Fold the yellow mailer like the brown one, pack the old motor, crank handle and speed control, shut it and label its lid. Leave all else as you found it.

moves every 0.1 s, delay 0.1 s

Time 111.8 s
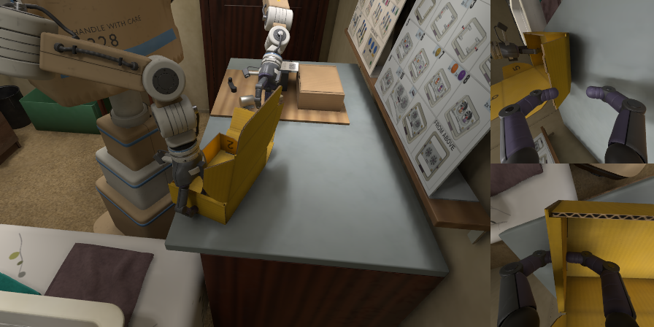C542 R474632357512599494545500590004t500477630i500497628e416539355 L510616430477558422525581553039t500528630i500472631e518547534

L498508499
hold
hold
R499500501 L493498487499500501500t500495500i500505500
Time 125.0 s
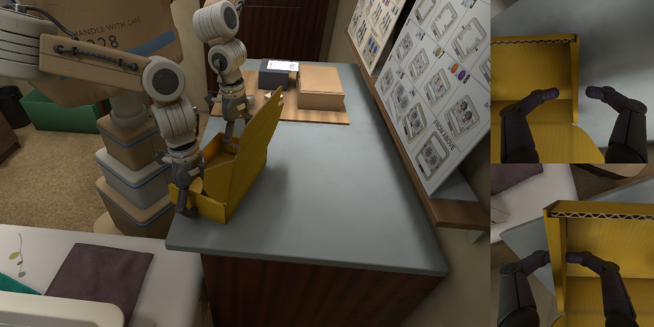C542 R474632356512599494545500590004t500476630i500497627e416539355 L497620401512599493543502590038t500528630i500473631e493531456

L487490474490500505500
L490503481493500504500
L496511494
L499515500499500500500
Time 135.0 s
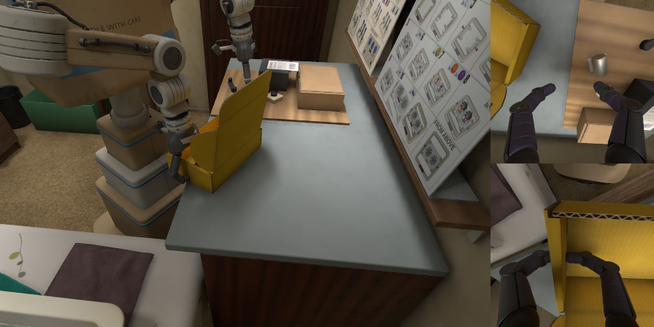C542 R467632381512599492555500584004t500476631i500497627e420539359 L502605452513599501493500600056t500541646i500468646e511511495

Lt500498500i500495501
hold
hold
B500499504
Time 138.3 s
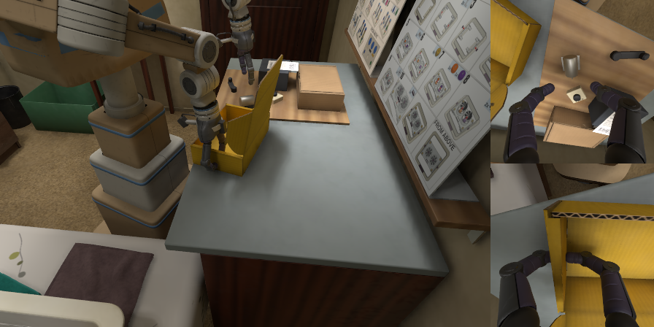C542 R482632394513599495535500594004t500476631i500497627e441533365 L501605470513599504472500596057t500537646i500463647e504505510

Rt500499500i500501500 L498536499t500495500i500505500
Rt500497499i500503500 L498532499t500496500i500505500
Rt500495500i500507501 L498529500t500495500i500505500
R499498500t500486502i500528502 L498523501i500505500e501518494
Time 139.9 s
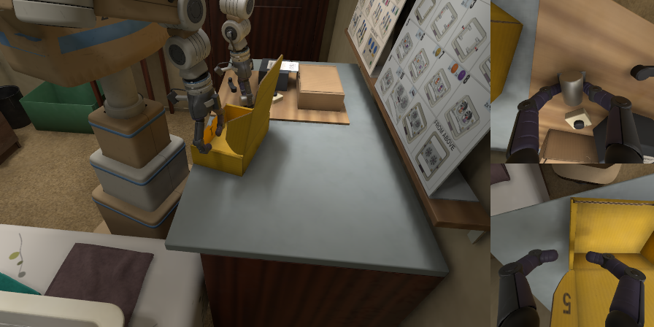C542 R480609389516599501535493593040t500471630i500528630e436521355 L500626470513599504471500596028t500523645i500478646e506521504

R483466463509500497500 L499465500
R481470461509500498500e456487461 L498451500500499500500
R481470461508500498500 L498445500e492458508
R483472464507500498500 L499449501e490461508
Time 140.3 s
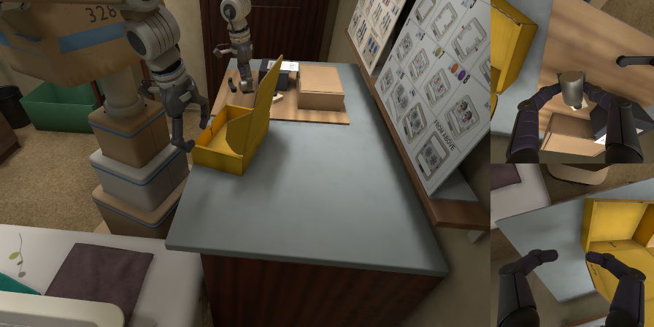C542 R473595374520597514535480592040t500471630i500528630e419513336 L500609470513599504470500595028t500523645i500478646e506513508

R490482478505500498500 L499467501e493477505
R496493493
hold
hold
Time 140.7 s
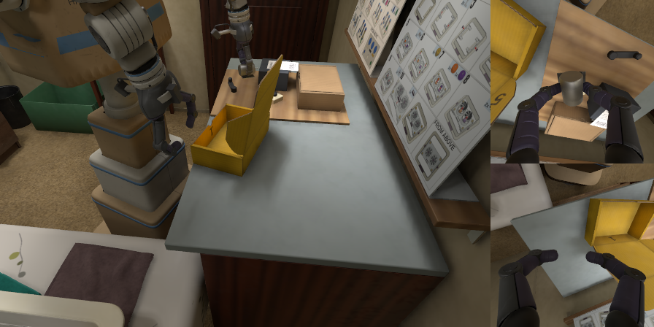C542 R469589366523595520534473590040t500471630i500528630e406511328 L500599470513599504470500595028t500523645i500478646e503502511

hold
hold
hold
R499499502 L499498502
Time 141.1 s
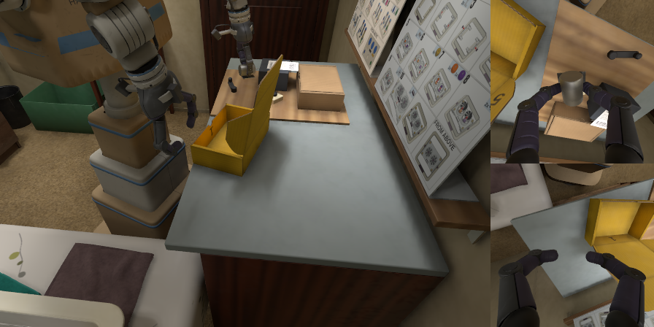C542 R469589366523595520534474590040t500471630i500528630e406511328 L500599470513599504470500595028t500523645i500478646e503502511

hold
hold
hold
L496493488500505500500
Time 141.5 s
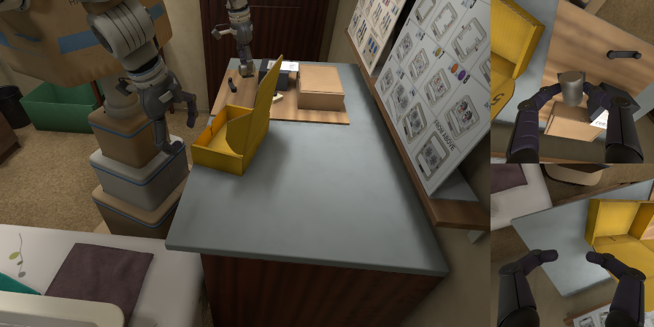C542 R469589366522595519534474590040t500471630i500528630e406511328 L500599470513599504470500595028t500523645i500478646e503502511

L494488475499511500500
L493493466499515500500
L493501462499516500500
L494507459498517500500
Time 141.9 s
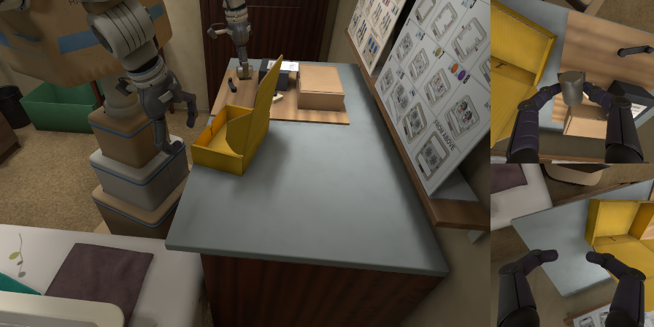C542 R469589366522595519534474590040t500471630i500528630e406511328 L498597459513599501487500599028t500523645i500478646e501501504

L496509460498517500500e493508469
L497511461498517500500e492508470
L498512461497518500500
L499513463497518499500
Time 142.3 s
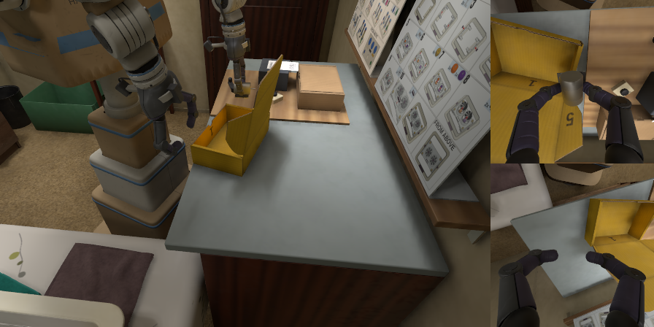C542 R469589366522595519534474590040t500471630i500528630e406511328 L497601440512599496512502599028t500523645i500478646e498504490

L499516464498517499500
L501524472500512499500
L503533480501508499500
L503537490502504499500
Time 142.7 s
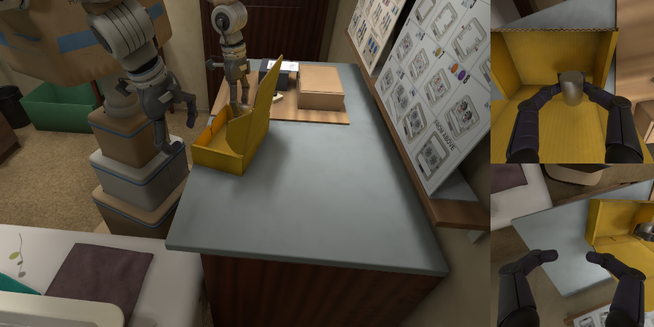C542 R469589366523595519534474590040t500471630i500528630e406511328 L497611426512599493534503594028t500523645i500478646e494512478

L503536497502501498500
L502531501
L501521503
L500511502
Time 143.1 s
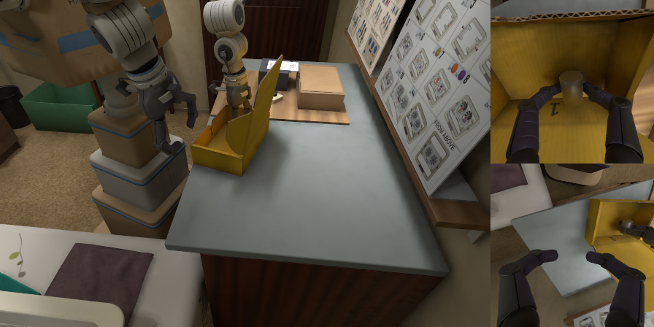C542 R469589366523595519534474590040t500471630i500528630e406511328 L498626424513599495536500593028t500523645i500478646e491524472

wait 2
L499498502
hold
Rt500495506i500506506
Rt500483513i500520514
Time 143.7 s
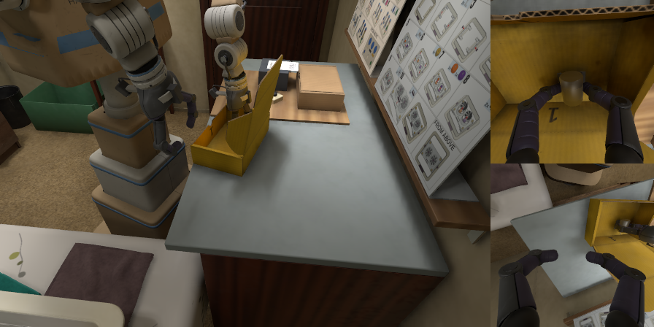C542 R469589366523595520534473590040t500471630i500528630e406511328 L498628424513599495536500593028t500523645i500478646e491526472

Rt500467516i500535516
Rt500467510i500538509
Rt500477503
Rt500486498i500512499
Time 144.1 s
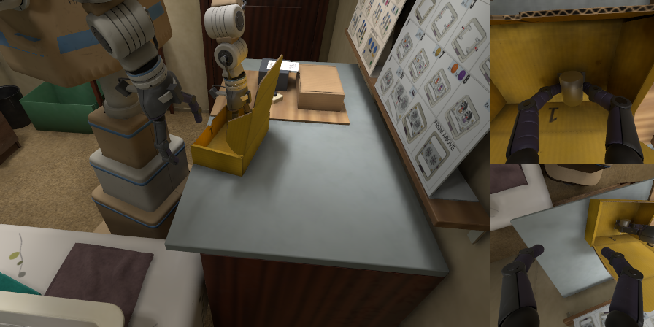C542 R469589366522595520534473590106t500440648i500562648e406511328 L498628424513599495536500593028t500523645i500478646e491526472

hold
Rt500496499
Lt500484494i500524491
Lt500494498i500508498
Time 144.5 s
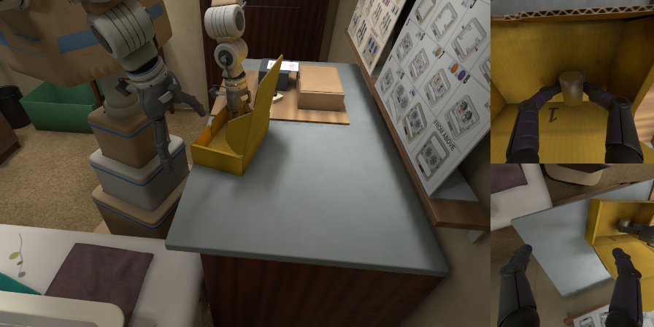C542 R469589366522595520534473590126t500426646i500574646e406511328 L498628424513599495536500593028t500523645i500478646e491526472

Lt500501500i500499500
Lt500503500i500497500
Lt500505500i500496500
Lt500508500i500493500
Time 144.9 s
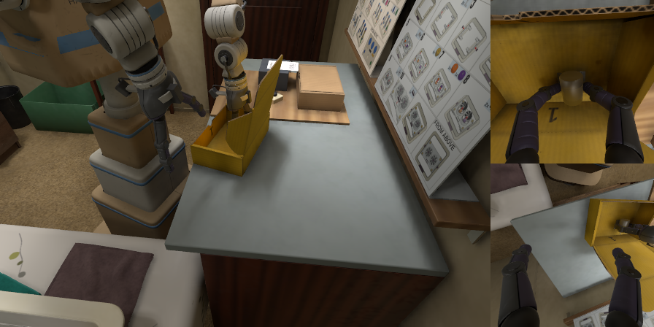C542 R469589366522595520534473590126t500426646i500574646e406511328 L498628424513599495536500593033t500525645i500475647e491526472

Lt500505501
Li500496500
L499495502i500499500
L498477502499500501500
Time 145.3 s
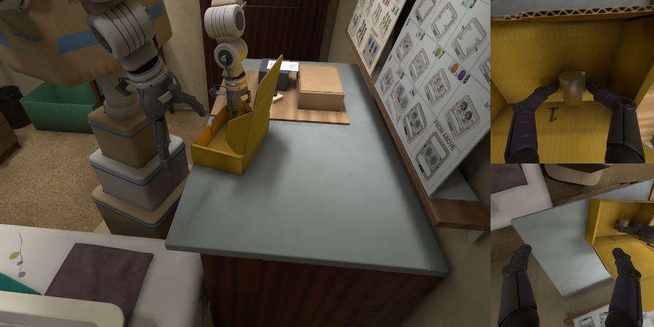C542 R469589366523595520534473590126t500426646i500574646e406511328 L498628424513599495536500593046t500531646i500469647e491526472

L497458504497500501500
L497452509497501501500
L498454516498503502500
L500466527500509502500e510471528
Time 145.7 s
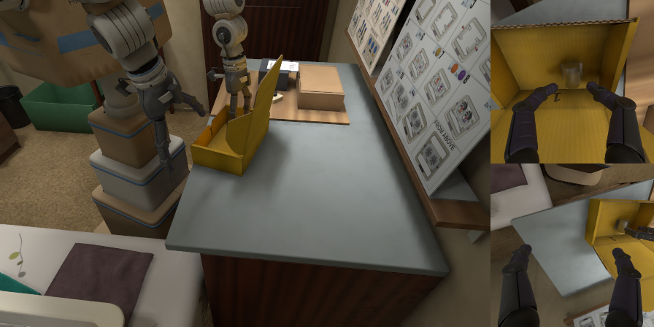C542 R469589366522595520534473590126t500426646i500574646e406511328 L497613425512599491536503593046t500531646i500469647e494516477

L502475536502515502500
L503480543503517502500
L504483546503517501500
L502486547503518501500
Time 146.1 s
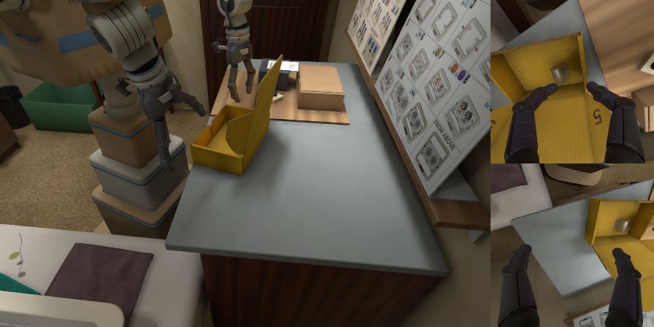C542 R469589366523595520534473590126t500426646i500574646e406511328 L498601439508599491553503585046t500531646i500469647e499505492

L498489547504518502500
L494493546504517502500
L491496546503517501500e501492535
L488498547503518501500
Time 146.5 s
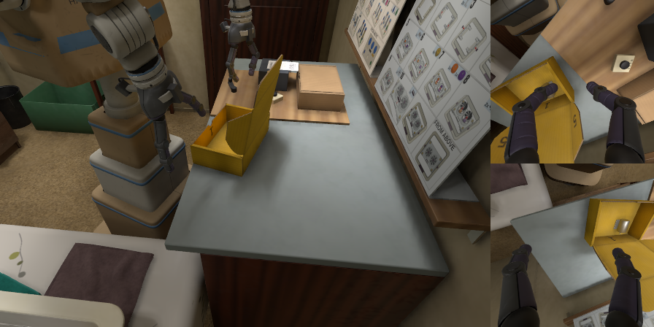C542 R469589366522595520534473590126t500426646i500574646e406511328 L498597459505600493573501568046t500531646i500469647e502500510

L487499547504518501500
L487500546504517501500
L487500546503517502500
L487503543503517502500e497509535
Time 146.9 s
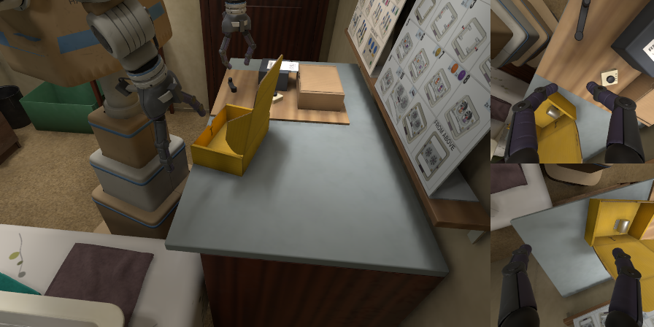C542 R469589366522595520534473590126t500426646i500574646e406511328 L492597479503600496589499546046t500531646i500469647e501498526

L489508538503516501500e499516529
L493524524502510501500
L497537512502503500500
L498526504e509525496
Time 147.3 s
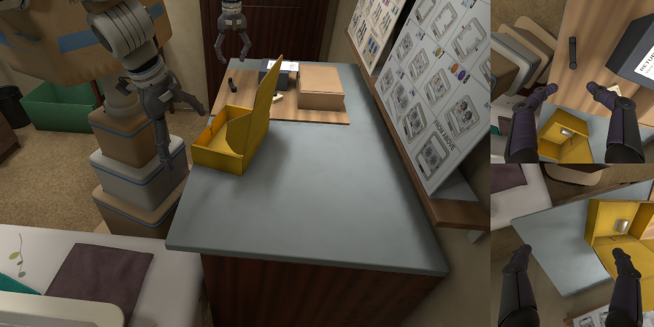C542 R469589366523595519534474590126t500426646i500574646e406511328 L488602494500600499597501526046t500531646i500469647e501505539

L498509501e504512500
hold
hold
hold
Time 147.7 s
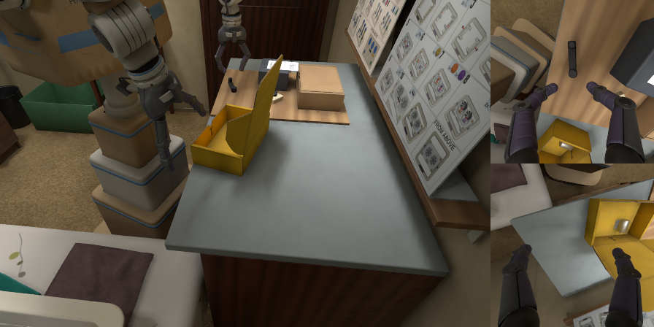C542 R469589366522595519534474590126t500426646i500574646e406511328 L488610495500600500596500526046t500531646i500469647e503512538

hold
L500498499
L500498499
hold
